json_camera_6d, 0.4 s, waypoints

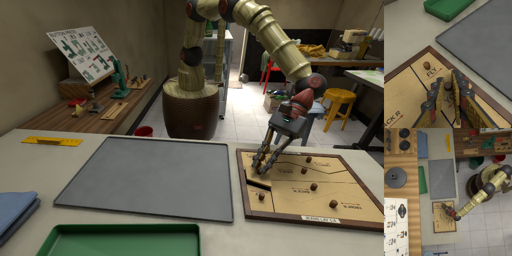R 211 114 556, -52 85 2, -66 -41 63, 13. Camera 470, -1 -84 -55
{"arm": {"position": [0.211, 0.114, 0.556], "rotation": [-0.546, -0.314, -0.777, -0.657, -0.414, 0.630], "gripper": 0.013}}

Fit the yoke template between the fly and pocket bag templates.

{"arm": {"position": [0.212, 0.124, 0.563], "rotation": [-0.547, -0.314, -0.776, -0.658, -0.412, 0.631], "gripper": 0.000}}
